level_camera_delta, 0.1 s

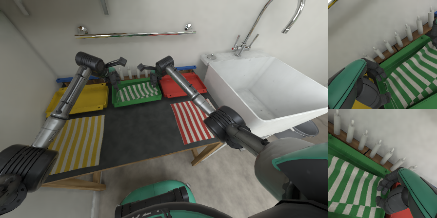R -44 450 543, -10 99 -2, -24 -1 97, 10, tips 15 34 123, 23 59 125, 6 59 124, -10 40 65, -21 39 59. L -234 400 467, 9 100 3, 23 1 -97, 35, tips 15 -22 124, 24 -72 125, 6 -72 125, -10 -40 66, -21 -39 59. Base. Head -14 42. Camera 500, 3 79 62, 100 -4 0

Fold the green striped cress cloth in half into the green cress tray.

R501512501500500500493t500506498i500497499m500498499r500500497l500500498 L500500500500500500501t500500500i500500500m500500500r500500500l500499499
